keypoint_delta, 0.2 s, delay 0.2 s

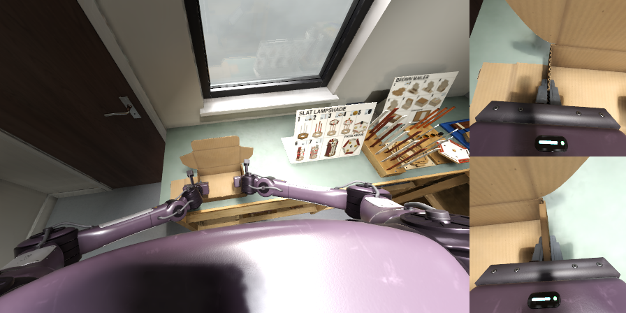R 44 767 343, -7 86 51, 99 0 13, 10. L -182 760 309, -9 79 61, 99 0 15, 3. Base. Head -8 58. Camera 789, 0 85 53, 100 0 0

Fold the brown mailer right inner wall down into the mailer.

R498500497505496508496496507 L501501501497500499506500501 B500500500
